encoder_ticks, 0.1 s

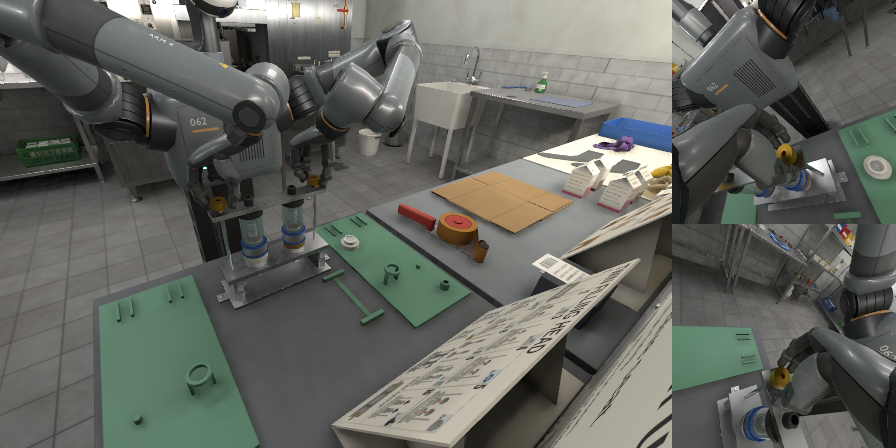R joints 131 54 -117 108 -41 102 15, 354 -102 245, 1 0 -100, -74 -68 -1, 35, tips 17 21 123, 26 73 125, 6 73 125, -13 40 67. L joints 116 71 -110 110 -31 90 61, 355 107 244, -1 0 -100, 96 26 -1, 36, tips 17 -21 123, 26 -73 125, 6 -73 125, -13 -40 66. Torso joints 585. Base. Camera 891 -209 527, -68 49 -55, 56 83 4
3535,2667,722,3280,1576,3207,2221,35,17,21,123,26,73,125,6,73,125,-13,40,67,3370,2853,798,3298,1701,3070,2743,36,17,-21,123,26,-73,125,6,-73,125,-13,-40,66,585,0,0,2048

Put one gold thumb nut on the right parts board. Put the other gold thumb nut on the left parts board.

3522,2719,670,3275,1689,3139,2439,36,17,21,123,26,73,124,6,73,125,-13,40,67,3373,2763,837,3265,1622,3191,2534,36,17,-21,123,26,-73,124,6,-73,125,-13,-40,66,586,0,0,2048
